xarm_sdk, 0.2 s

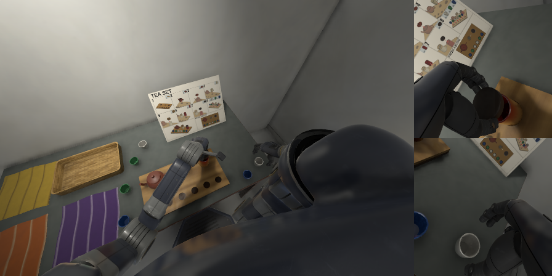R 260 -422 82, 0 0 -100, 99 17 0, 72, tips 15 3 125, 23 91 126, 6 90 125, -10 40 66, -22 39 60. L 391 -147 132, 0 0 -100, -81 58 0, 48, tips 15 -15 124, 24 -78 125, 7 -78 125, -10 -43 56, -22 -42 51. Base. Head -25 56. Camera 95 -31 740, 50 -23 -83, -42 -91 0
right.set_servo_cartesian([260.2, -422.1, 82.2, -179.8, 0.0, 99.6])
right.set_gripper_position(642)
right.move_thumb(15.1, 3.2, 124.6)
right.move_index(23.5, 90.9, 125.8)
right.move_middle(6.4, 90.5, 125.1)
right.move_ring(-10.0, 40.3, 66.3)
right.move_little(-21.7, 39.3, 59.9)
left.set_servo_cartesian([390.8, -147.5, 131.9, -179.8, -0.1, -125.5])
left.set_gripper_position(423)
left.move_thumb(15.4, -15.2, 124.4)
left.move_index(23.8, -78.1, 125.3)
left.move_middle(6.7, -77.7, 125.3)
left.move_ring(-10.0, -43.3, 55.8)
left.move_little(-22.1, -41.9, 51.1)
base.move(0.0, 0.0, 0.0)
head.move(-24.9, 56.2)

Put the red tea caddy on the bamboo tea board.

right.set_servo_cartesian([260.8, -422.5, 70.8, -179.7, 0.1, 99.5])
right.set_gripper_position(590)
right.move_thumb(15.1, 6.2, 124.6)
right.move_index(23.5, 87.9, 125.8)
right.move_middle(6.4, 87.5, 125.1)
right.move_ring(-10.1, 40.3, 66.4)
right.move_little(-20.8, 39.4, 59.4)
left.set_servo_cartesian([390.5, -147.5, 124.6, -179.8, -0.2, -125.5])
left.set_gripper_position(293)
left.move_thumb(16.4, -33.7, 121.3)
left.move_index(22.7, -68.8, 123.7)
left.move_middle(6.5, -68.2, 122.4)
left.move_ring(-10.2, -43.5, 55.6)
left.move_little(-21.7, -42.0, 51.2)
